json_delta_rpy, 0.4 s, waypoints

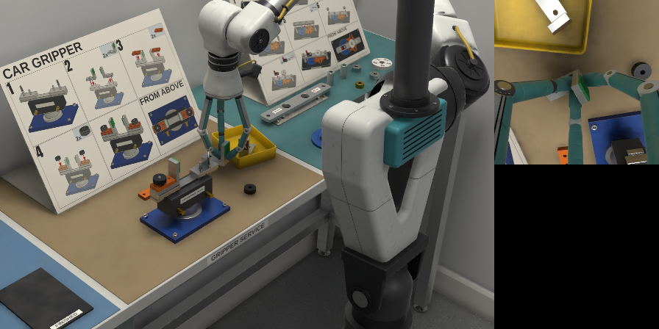R 461 -65 51, 0 0 -100, -76 64 0, 4, tips 0 -7 198, 11 6 199, -5 1 199. Camera -554 968 976, 56 -62 -55, -73 -69 2

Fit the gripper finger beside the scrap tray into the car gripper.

{"arm": {"position": {"x": -0.7, "y": 1.3, "z": 76.2}, "rotation": {"roll": 0.2, "pitch": 0.1, "yaw": -25.2}, "grip": 0.00, "thumb": {"thumb_x": 0.0, "thumb_y": 6.6, "thumb_z": -2.2}, "index": {"index_x": -13.7, "index_y": -7.7, "index_z": -5.7}, "middle": {"middle_x": 11.4, "middle_y": -4.4, "middle_z": -4.6}}}
